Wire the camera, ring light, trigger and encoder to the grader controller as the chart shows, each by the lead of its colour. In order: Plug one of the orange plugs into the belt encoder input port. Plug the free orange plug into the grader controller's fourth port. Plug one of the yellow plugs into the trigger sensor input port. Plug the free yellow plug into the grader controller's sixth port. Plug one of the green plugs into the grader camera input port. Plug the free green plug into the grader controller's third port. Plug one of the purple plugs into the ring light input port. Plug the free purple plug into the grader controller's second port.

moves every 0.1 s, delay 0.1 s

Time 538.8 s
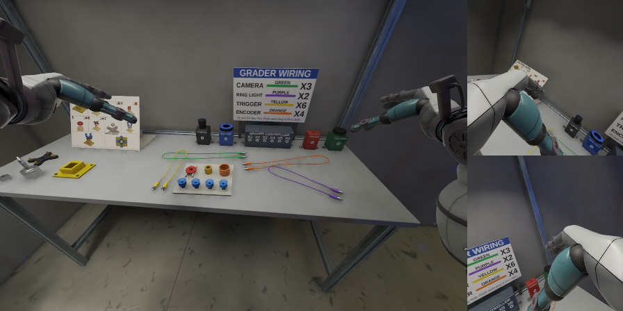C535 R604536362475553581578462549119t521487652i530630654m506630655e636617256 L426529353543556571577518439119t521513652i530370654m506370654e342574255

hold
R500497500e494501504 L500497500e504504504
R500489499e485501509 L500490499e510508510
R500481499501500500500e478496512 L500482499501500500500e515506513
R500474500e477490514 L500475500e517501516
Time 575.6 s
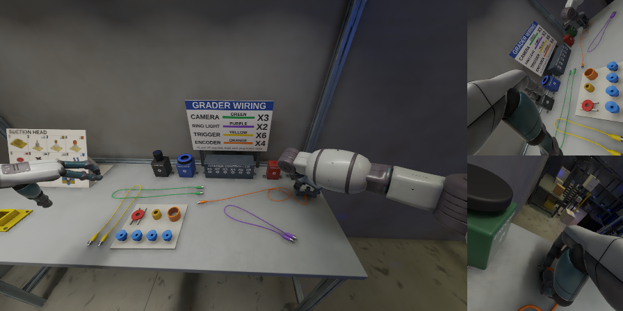C535 R594649384502600501598498479000t520542632i527569635m509556578e634566305 L372591340494592539427522436119t521514652i530370654m506370654e355615218

R500500500501500500500t500501500i500499500
Rt500499500i500501500
hold
R500500497t501499500i500501500
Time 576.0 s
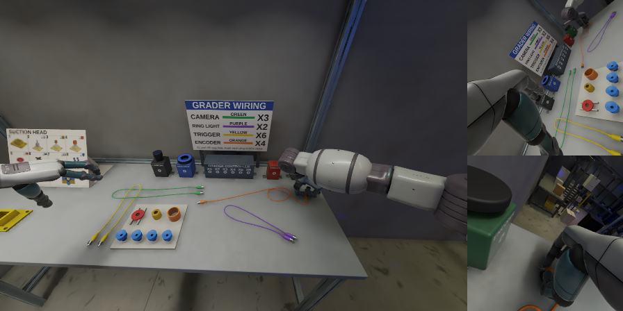C535 R594649384502600501598498479001t519541632i527570636m509556578e634566305 L372591340494592539427522436119t521514652i530370654m506370654e355615218

R500500495t501499500i500501500
R501500492t500496500i499504500
R501499491t501491502i498511499m500499505
R501499494t503490502i499512499m500498509
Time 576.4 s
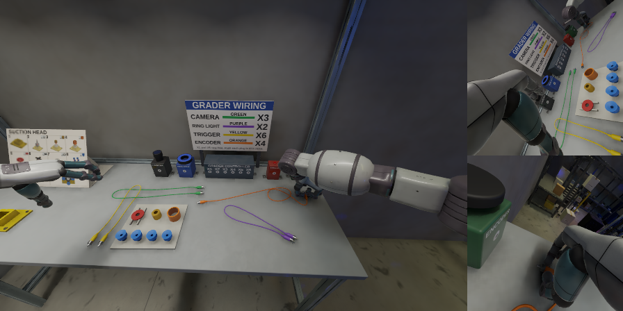C535 R594649382502600502598498479006t520538632i527573636m509556579e635566303 L372591340494592539427522436119t521514652i530370654m506370654e355615218

R500500498t503495501i499507500m500498509
Rt503500499m500500508
Rt501503499m500501505
Rm500501504
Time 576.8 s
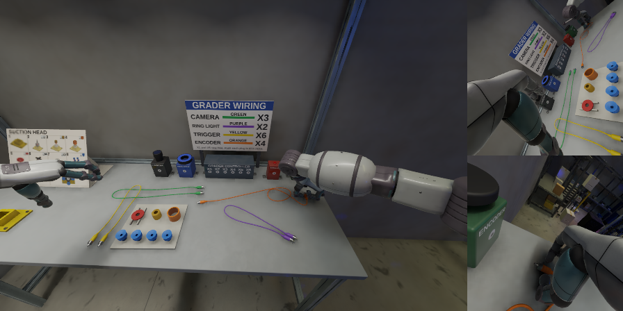C535 R594649381502600502598498479016t524532633i526582635m509554590e636566303 L372591340494592539427522436119t521514652i530370654m506370654e355615218

hold
hold
R500500501
hold
hold
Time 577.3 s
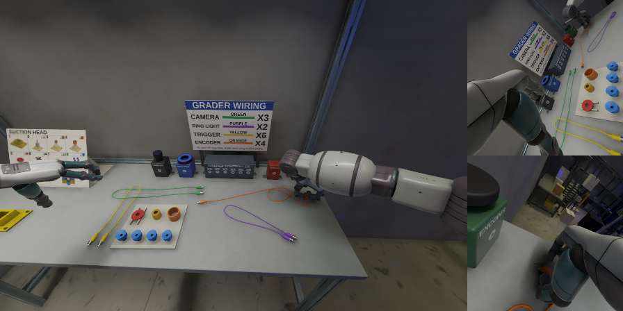C535 R594649381502600502598498479014t524534633i526582635m509554593e636566303 L372591340494592539427522436119t521514652i530370654m506370654e355615218

hold
R499500499500499500500i500498500
R498500499500498500500t501504500i501495500
R499500499i501495500
Rt500504500i500495500
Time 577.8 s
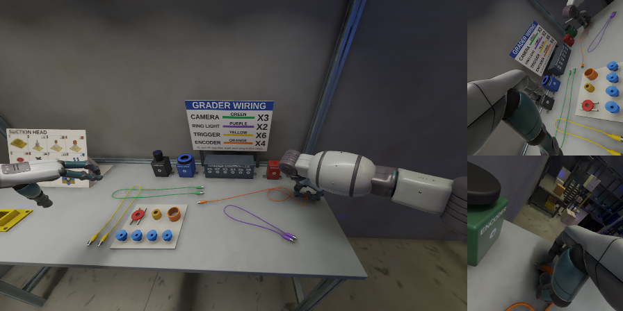C535 R593649381502600501598498481012t524535633i526580635m509554593e636566303 L372591340494592539427522436119t521514652i530370654m506370654e355615218

R500501500i501495500
Rt500502500i501495500
R500501500t500502500i501495500
Rt500503500i500495500
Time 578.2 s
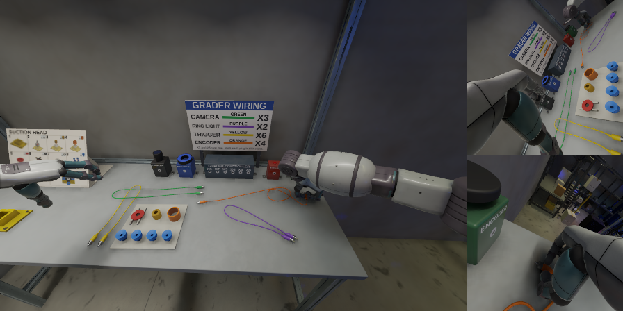C535 R593649381502600501598498481005t524539633i527573636m509554593e636566303 L372591340494592539427522436119t521514652i530370654m506370654e355615218

R500501500t500504500i500495500
Rt500501499i500498499
R500501500t501506497i501495496m500500497
Rt501510495i502491494m500499496
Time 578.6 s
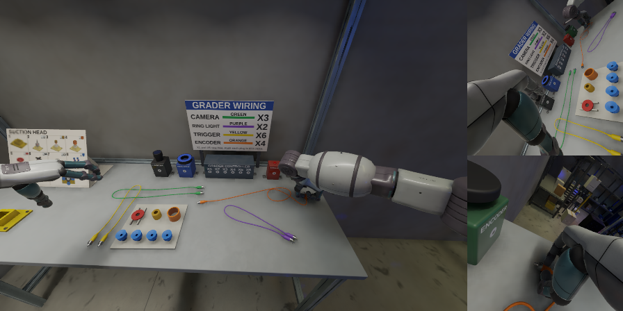C535 R593649381502600502598498481001t524541633i527570636m509554593e636567303 L372591340494592539427522436119t521514652i530370654m506370654e355615218

Rt501512495i502490494m500499496
Rt501512495i502489494m500500496
Rm500500496
R500499500i502488494m500500496
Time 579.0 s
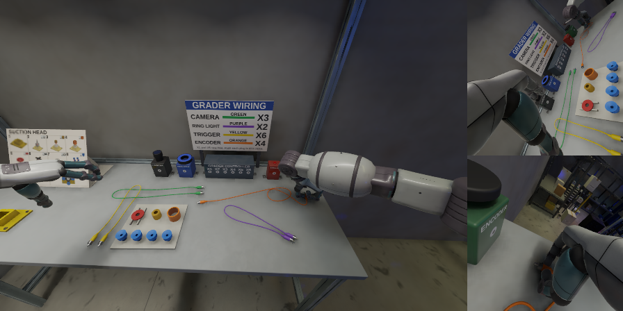C535 R593649381502600502598498481000t524542632i527569635m509554588e636567303 L372591340494592539427522436119t521514652i530370654m506370654e355615218

R500497500m500500496
R500495501
R500493501m500500496
R500490503
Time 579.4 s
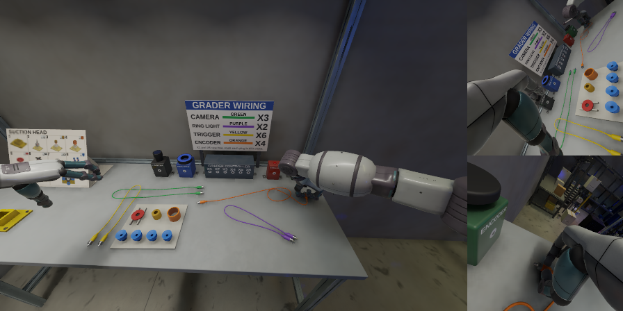C535 R593648381502600502598498481000t524542632i527569635m509554583e636566303 L372591340494592539427522436119t521514652i530370654m506370654e355615218

R501486505
R501483510500499501500m500502498e498489505
R501483516499498501500
R501488522499498501500
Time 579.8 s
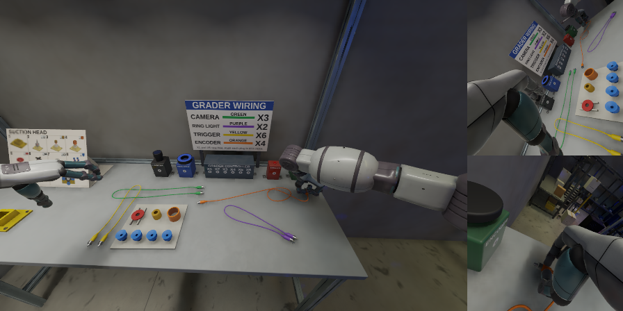C535 R593642383502600502598499481000t524542632i527569635m509555579e636563303 L372591340494592539427522436119t521514652i530370654m506370654e355615218

R502494525
R502498524500499501500
R501499521500498501500
R501499516500499500500
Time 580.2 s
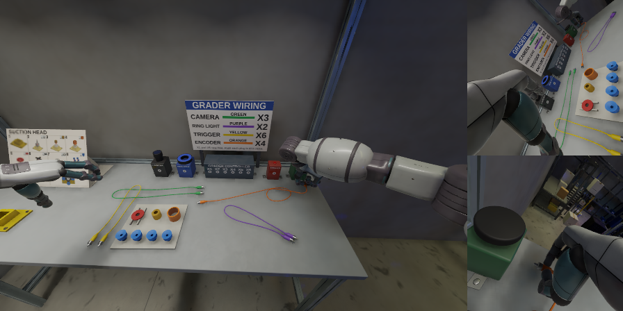C535 R594639393500600500599500483000t524542632i527569635m509556578e632562307 L372591340494592539427522436119t521514652i530370654m506370654e355615218

R501499512
R501499509
R500500506
Re499496502
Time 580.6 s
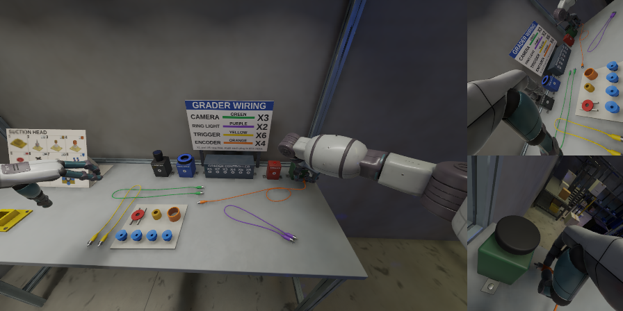C535 R595639398500600500599500484000t524542632i527569635m509556578e629562310 L372591340494592539427522436119t521514652i530370654m506370654e355615218

hold
hold
hold
hold
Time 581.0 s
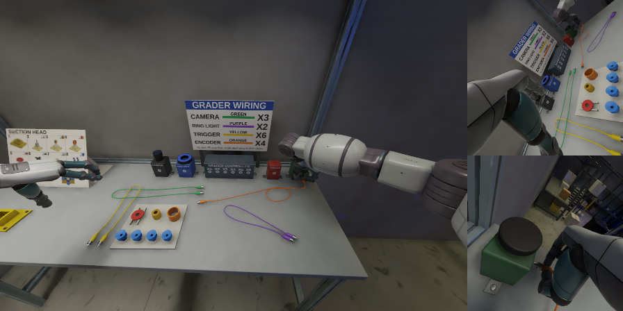C535 R595638399500600500599500484000t524542632i527569635m509556578e628561311 L372590340494592539427522436119t521514652i530370654m506370654e355615218

R500500502500499500500
R500500504500498500500
R500500505500498500500
R500500505501498500500
R500499505501498500500
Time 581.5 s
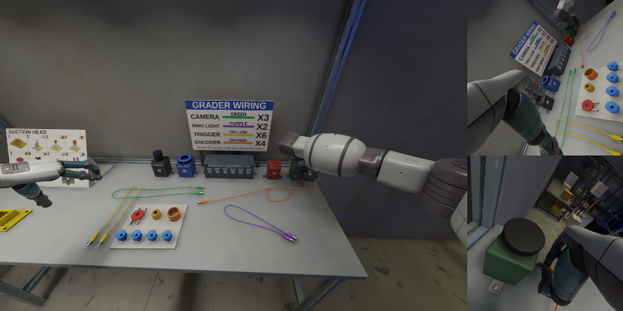C535 R595638400500600500599500486000t524542632i527569635m509556578e628561311 L372590340494592539427522436119t521514652i530370654m506370654e355615218

R500499504500498500500
R500500505
R500500505
R500500505
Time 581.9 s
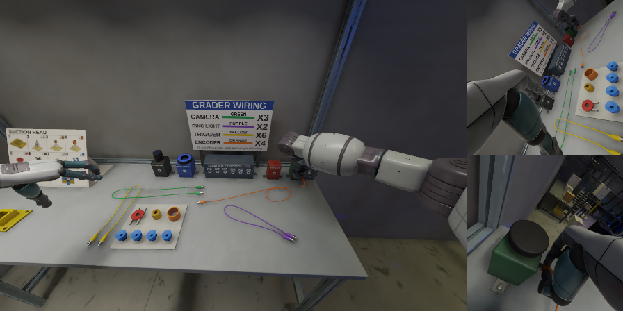C535 R594638402500600500599500489000t524542632i527569635m509556578e627560312 L372590340494592539427522436119t521514652i530370654m506370654e355615218

R500500505
R500501506
R499501507
R499501507t504511495
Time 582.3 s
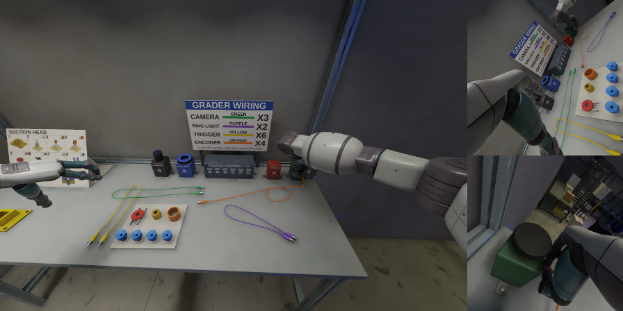C535 R595638404500600500599500489000t523542632i527569635m509556578e626561313 L372590340494592539427522436119t521514652i530370654m506370654e355615218

R499500508
R499500509
R499501509
R499501507
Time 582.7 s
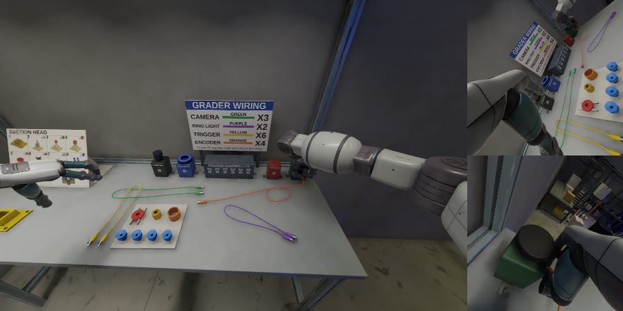C535 R595638406500600501599500489000t522543632i527569635m509556578e625561314 L372590340494592539427522436119t521514652i530370654m506370654e355615219

R499501507
hold
hold
hold
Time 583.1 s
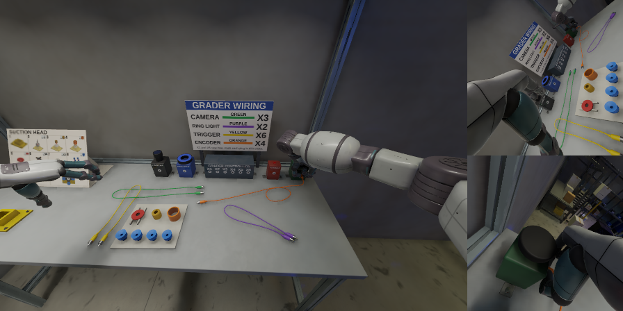C535 R594638407500600501599500489000t522543632i527569636m509556578e624561314 L372590340494592539426522436119t521514652i530370654m506370654e355615219

R500501503
R500501500
R500502498
R500502498
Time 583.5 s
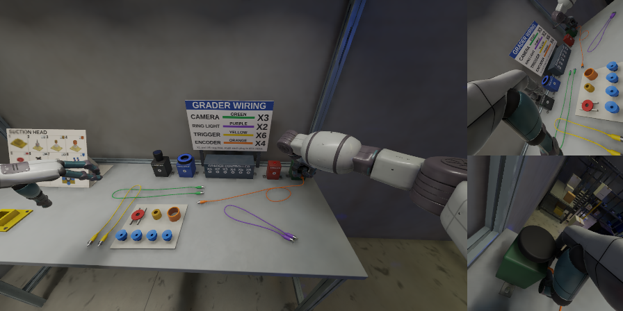C535 R595638406500600501599500489000t523543632i527569636m509556578e625561313 L372590340494592539427522436119t521514652i530370654m506370654e355615218

R500501498
hold
R500501499500500500500
hold
Rt503508497i502491495
Rt501503499i501497498
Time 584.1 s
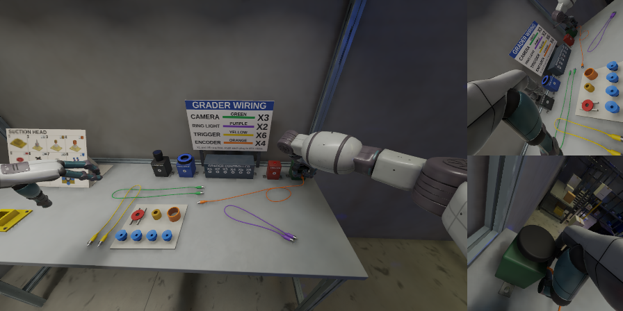C535 R595638406500600501599500489000t524542632i527569635m509556578e625561313 L372590340494592539427522436119t521514652i530370654m506370654e355615218

Rt500499500i500501500
hold
Rt500499500
Rt500499500i500501500
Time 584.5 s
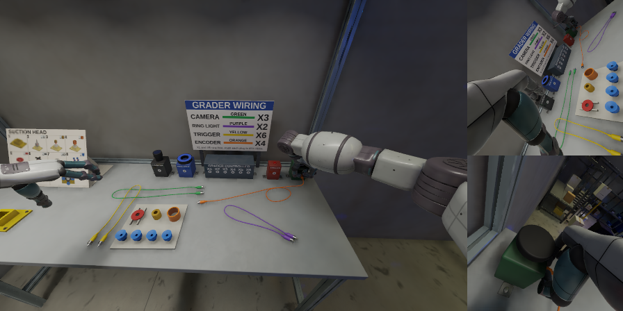C535 R595638405500600501599500489003t524540632i527570636m509556578e625561313 L372590340494592539427522436119t521514652i530370654m506370654e355615218

Rt500497500i500503500
Rt500493501i499510500m500499504
Rt500489501i498513499m500498508
R500500500t500489501i498512500m500498509
Rt500491501i498509500m499500508
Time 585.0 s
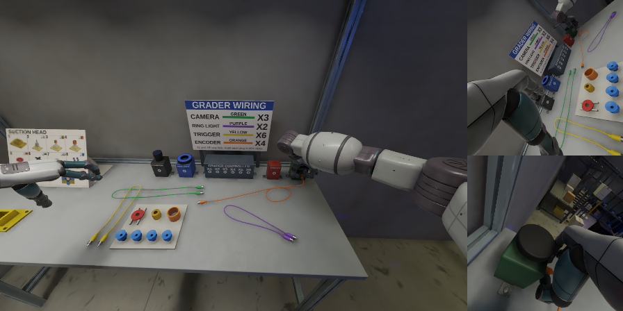C535 R595638405500600501599500489017t524531633i526582635m509554585e625561313 L372590340494592539427522436119t521514652i530370654m506370654e355615218

Rt500496500i499505500m499500506
Rt501500500
Rt500502500m500500502
R500499500
R500493499
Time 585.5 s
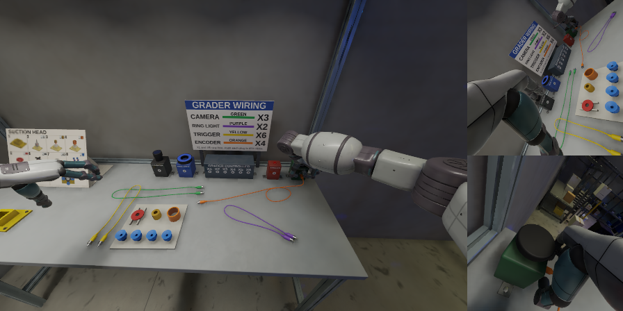C535 R595638405500600501599500489024t524527633i525589635m508554592e625561313 L372590340494592539427522436119t521514652i530370654m506370654e355615218

R498485497e503490499
R490476494
R480471491500499500500
R463474486504493499500
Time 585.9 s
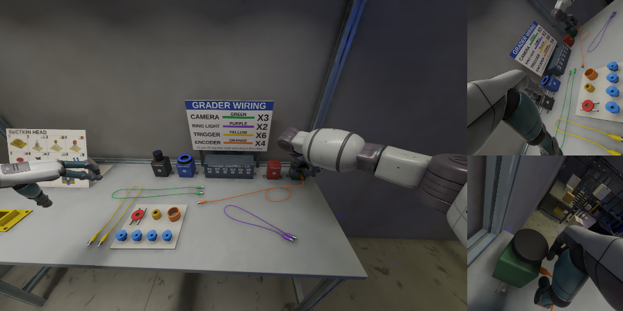C535 R593633404500600501599500489024t524527634i525589635m508554592e626558312 L372590340494592539426522436119t521514652i530370654m506370654e355615218

R450478482509487498500e504491498
R442483480513481498500e504492498
R440486480515477497500e503493499
R442491480515475496500e501496500
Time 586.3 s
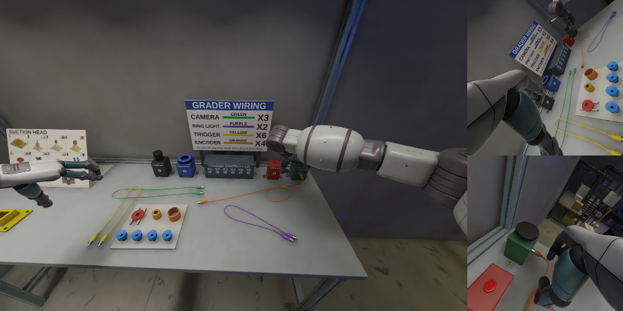C535 R574623398501599514600498506024t524527634i525589635m508554592e628554312 L372591340494592539427522436119t521514652i530370654m506370654e355615218

R444492482514474496500e498497502
R446494483512473496500e496496504
R446497483511472495500e493497506
R446499484509472494500e490496508
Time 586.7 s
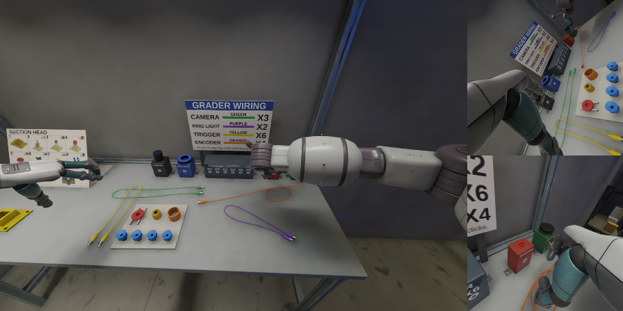C535 R550619391499594534590486541024t524527634i525589635m508554592e626552313 L372591340494592539427522436119t521514652i530370654m506370654e355615218

R446500485506471493500e487494509
R447504486502471493500e486493510
R446506487500471493500e484492511
R446509487497471492500e481492512
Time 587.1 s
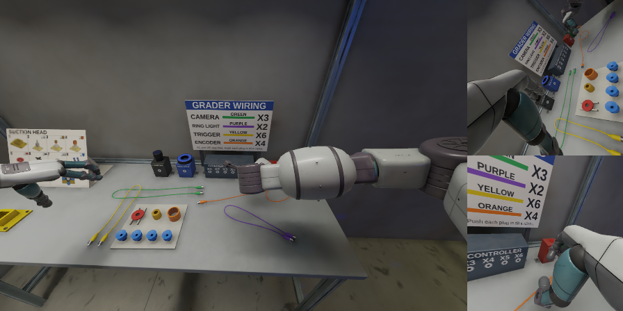C535 R526619385493591541563472572024t524527634i525589635m508554592e620550318 L372590340494592539427522436119t521514652i530370654m506370654e355615218

R446509488495471492500e480491512
R445512488493471492500e477490513
R444514488492471492500e474490514
R443515488491472492500e469491515
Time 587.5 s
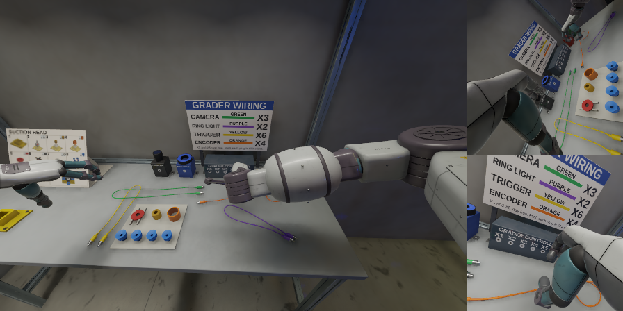C535 R503623379491595531524472593024t524527634i525589635m508554592e611546323 L372591340494592539427522436119t521514652i530370654m506370654e355615218

R443517489491474493500e465494515
R447520490492479495500e464498514
R455522491494483496500e466503512
R469525494496488497500e475509508
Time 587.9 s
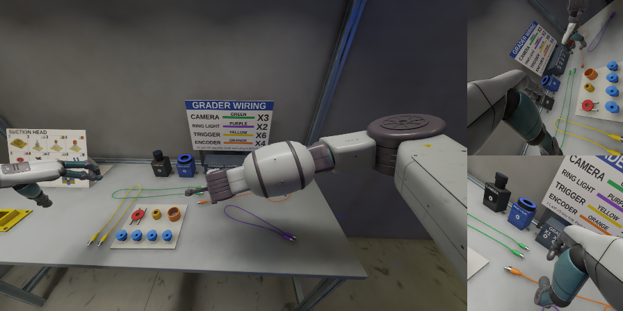C535 R479631373493598516486483598024t524527634i525589635m508554592e595543330 L372591340494592539427522436119t521514652i530370654m506370654e355615218

R482525497497493499500e484513504
R493521499
R498515500
R500508501500500500500
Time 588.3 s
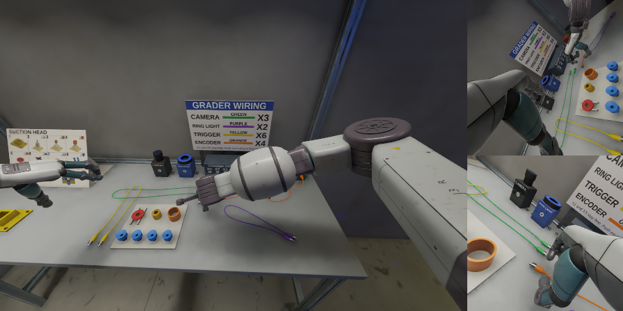C535 R470641371495599511474488596024t524527634i525589635m508554592e587548332 L373591340494592539427522436119t521514652i530370654m506370654e355615218

hold
R500500500
hold
hold
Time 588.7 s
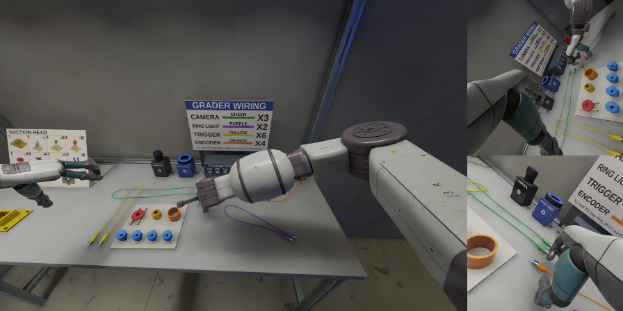C535 R470643371495599511474488596024t524527634i525589635m508554592e587549332 L372591340494592539427522436119t521514652i530370654m506370654e355615218

R500502502
R500504503
R499505503
R499504503
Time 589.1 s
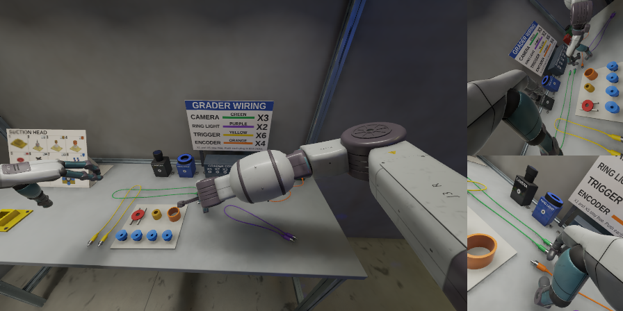C535 R470644372495599511474488596024t524527634i525589635m508554592e587550332 L372591340494592539427522436119t521514652i530370654m506370654e355615218

R499504503
R500505502
R500505501
R500505501
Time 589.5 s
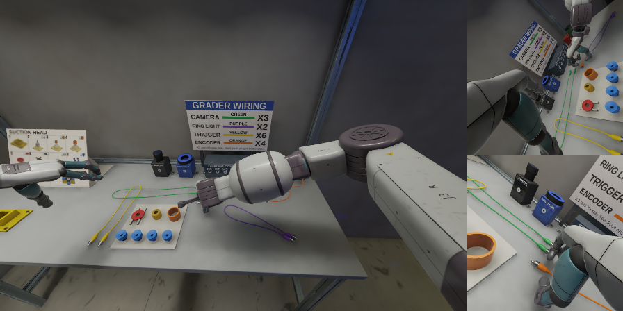C535 R470645373495599511474488596024t524527634i525589635m508554592e586551332 L372591340494592539427522436119t521514652i530370654m506370654e355615218

R500506501e499501501
R500506500
R500505500
R499504500
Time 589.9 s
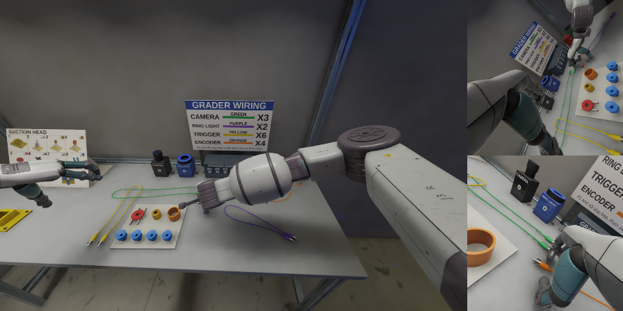C535 R470648373495599511474488596024t524527634i525589635m508554592e586552332 L372591340494592539427522436119t521514652i530370654m506370654e355615218

R500506500
R500506500
R500500500
R500499501
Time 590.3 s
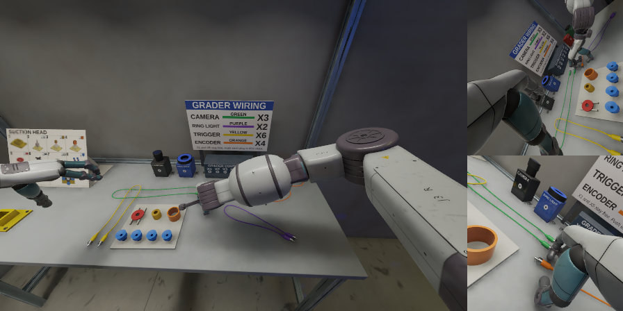C535 R470649373495599511474488596023t524528633i525589635m508554592e585553333 L372590340494592539426522436119t521514652i530370654m506370654e355615218

hold
hold
hold
hold
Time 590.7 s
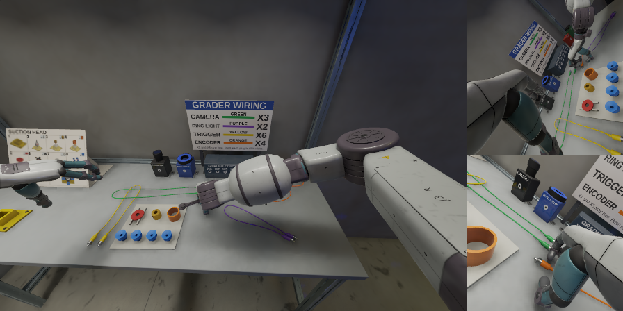C535 R470649373495599511474488596023t524528633i525589635m508554592e586553332 L372590340494592539427522436119t521514652i530370654m506370654e355615218

R502500496t500502500i500498500
R503501491t500505500i500495500
R503501490498499500500
R502501491497499499500i500495500
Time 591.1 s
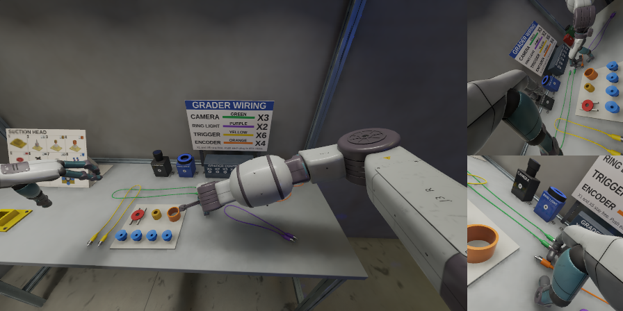C535 R470649371495599511474488596020t524530633i525586635m508554592e587554332 L372590340494592539427522436119t521514652i530370654m506370654e355615218

R502502493496500499500t500501500i500495500
R501502495495500499500t500501500i500495500
R501502498495499499500t500502500i500495500e498493501
R500502500496499499500t500503500i501495500
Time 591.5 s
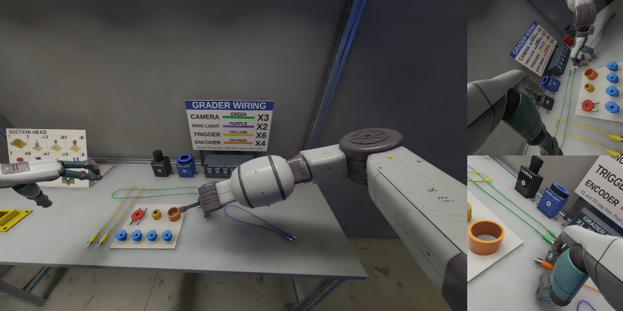C535 R471649368496600505473494596013t524534633i526580635m508554592e587553332 L372590340494592539427522436119t521514652i530370654m506370654e355615218

Rt500503500i501495500
Rt500503500i500495500
Rt500503500i500496500
Rt500503500i500496500
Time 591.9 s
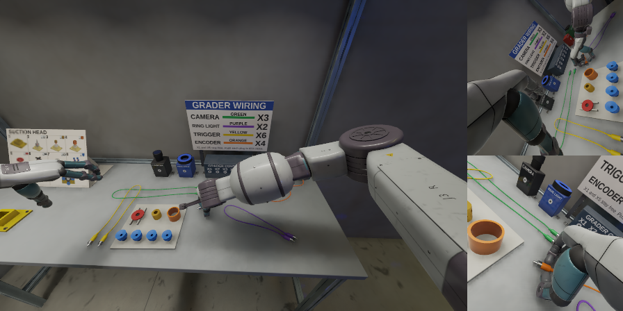C535 R471650368497600502472497596007t524537633i527574635m508554592e586551332 L372591340494592539427522436119t521514652i530370654m506370654e355615218

Rt500504500i500496500
Rt500504501i500496501
Rt500501499i500499499
Rt501506497i501495497m500500497
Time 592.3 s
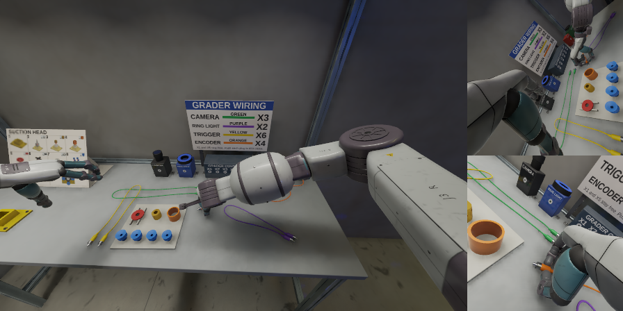C535 R471650368497600502472497596002t524540633i527570635m508554592e586551332 L372590340494592539427522436119t521514652i530370654m506370654e355615218

Rt502510495i502491494m500500496
R500499500t502511495i502490495m500500496
R500497500t501512495i502489495m500500496
R500492500m500500496
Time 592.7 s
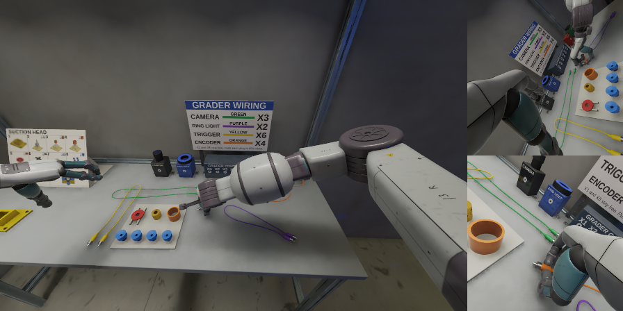C535 R471650368497600502472498596000t524542632i528569634m508554589e587551332 L372590340494592539427522436119t521514652i530370654m506370654e355615218

R501487500500501500500m500500496
R502480501501505501500m500500496
R503476502502510503500e503491500
R505475505503516505500m500500496e503495499
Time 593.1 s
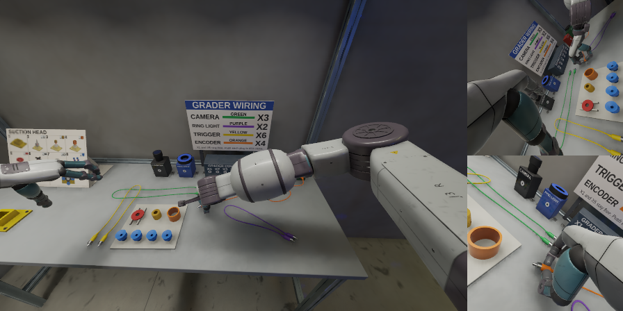C535 R472644368496600502475497597000t523542632i527569635m508554583e588549332 L372590340494592539427522436119t521514652i530370654m506370654e355615218

R507477507504521507500e503501499
R510480508504523507500e502505499
R511484510503524507500t502511495m500502499e500508500
R511486512503525507500e497508500
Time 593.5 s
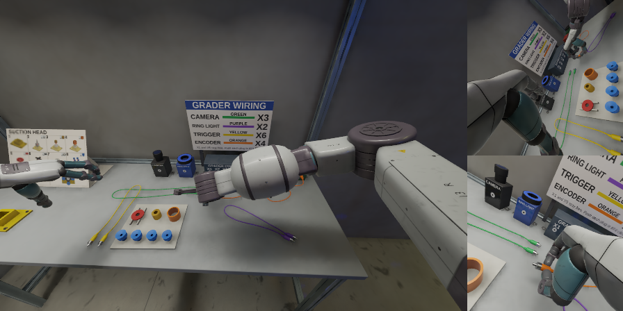C535 R474634371488599510504491600000t523542632i527569635m508554580e590549332 L372591340494592539427522436119t521514652i530370654m506370654e355615218

R512489512502525506500e495509501
R511490512501525506500e494509501
R512492512499525506500e493510501
R512492513498525506500e493509501
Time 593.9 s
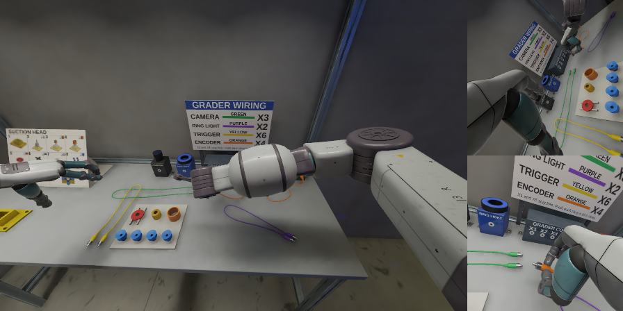C535 R479629376482597518540491591000t524542632i527569635m508556579e589553331 L372590340494592539427522436119t521514652i530370654m506370654e355615218

R512494513497525506500e493510501
R512495513495525506500e493510501
R513495514494524506500e494509500
R514498513493524506500e496511499
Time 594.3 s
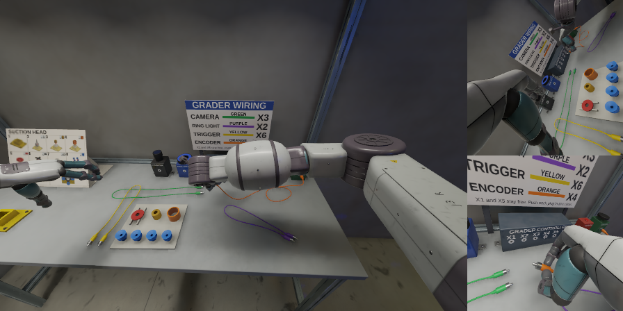C535 R484625381479596520570500571000t524542632i527569635m508556579e587557332 L372590340494592539427522436119t521514652i530370654m506370654e355615218

R515499513492523507500e497511499
R515500514490522507500e499511499
R516501514489522507500e499511499
R516503514489522507500e500511498
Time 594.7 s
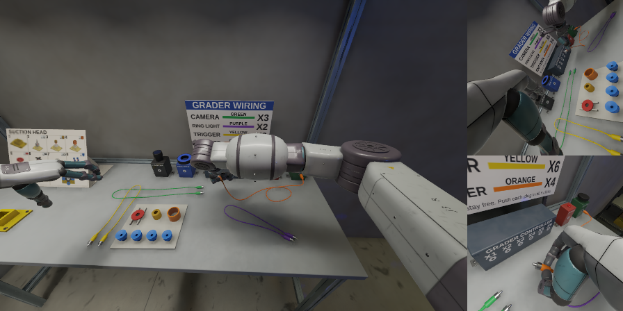C535 R490625387475595516589516542000t524542632i527569635m508556579e586561331 L372590340494592539427522436119t521514652i530370654m506370654e355615218

R517505514488521508500
R517509515487520508500
R517511516487519508500
R514515515488516507500
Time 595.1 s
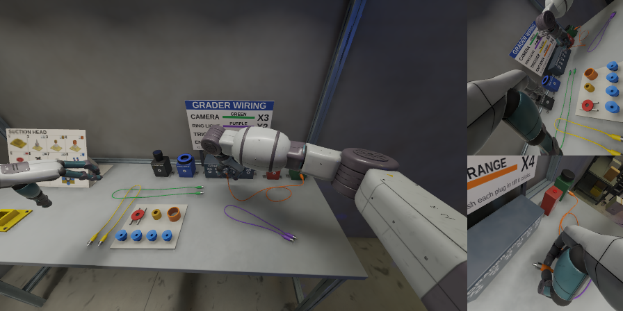C535 R497627392468594508594532509000t524542632i527569635m508556579e587567330 L372590340494592539427522436119t521514652i530370654m506370654e355615218

R512517515490513506500
R508520514494507504500
R504521513e494506500
R501518510e494503501
